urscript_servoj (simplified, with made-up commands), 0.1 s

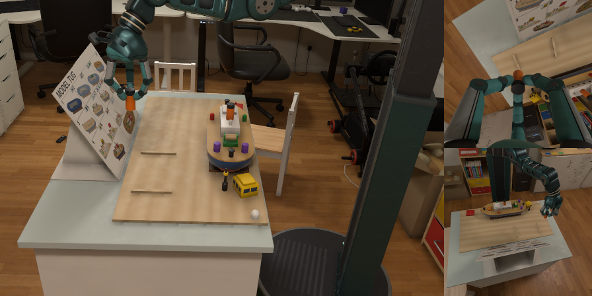R joints -39 59 43 12 -64 162, 568 418 288, 0 0 -100, -57 -82 0, 19, tips 0 -18 151, 15 9 151, -15 9 151. Torso joints 786. Base. Camera 105 1292 716, 21 -84 -51, -96 -28 6
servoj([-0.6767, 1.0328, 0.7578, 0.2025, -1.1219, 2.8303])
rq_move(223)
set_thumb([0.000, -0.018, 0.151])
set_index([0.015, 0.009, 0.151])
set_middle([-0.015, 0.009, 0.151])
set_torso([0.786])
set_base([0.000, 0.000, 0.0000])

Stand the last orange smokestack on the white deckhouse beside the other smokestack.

servoj([-0.6500, 0.8538, 1.0960, 0.2474, -1.2996, 2.7804])
rq_move(248)
set_thumb([0.000, -0.009, 0.147])
set_index([0.003, 0.002, 0.145])
set_middle([-0.003, 0.002, 0.145])
set_base([0.000, 0.000, 0.0002])
